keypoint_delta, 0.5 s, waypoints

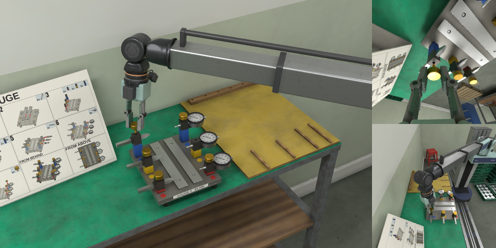R -170 761 1020, -10 97 -22, 91 0 -42, 25. Base. Camera 926, -2 60 80, 100 3 0

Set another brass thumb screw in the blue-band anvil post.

R500516500522500490477500510 B500500500
